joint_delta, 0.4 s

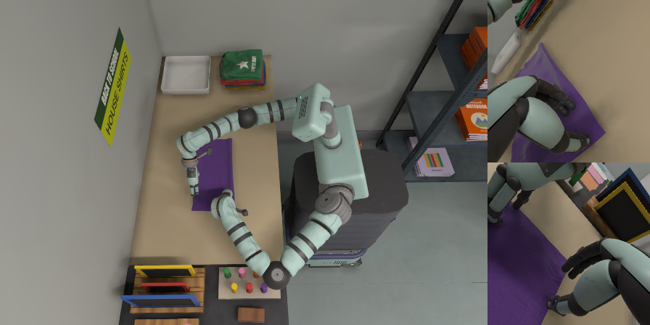R joints 102 17 -41 47 116 -97 -16, 646 78 852, -1 -1 -100, -1 100 0, 36, tips 12 15 105, 18 64 105, 4 64 105. L joints 76 67 -45 110 127 -80 -10, 515 133 813, 0 0 -100, -3 100 0, 36, tips 13 -15 104, 18 -64 105, 3 -64 105. Torso joints 92. Base. Camera 440 732 2129, 1 -52 -86, -100 1 -1

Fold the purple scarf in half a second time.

R551415505360475533432501t500500500i500501500m500499500 L498499500499499501498501t500502500i500500500m500501500 B500500500
